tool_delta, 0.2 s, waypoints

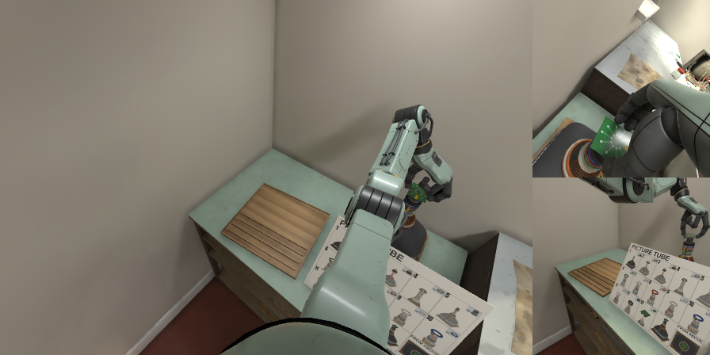R 513 599 514, 1 100 0, 77 0 -63, 54, tips 19 20 149, 31 93 150, 8 93 150, -13 50 69. Base. Camera 902, 0 72 69, 100 0 0

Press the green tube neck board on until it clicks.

R500500500500500500504t500497500i500503500m500502500r500500501 B500500500
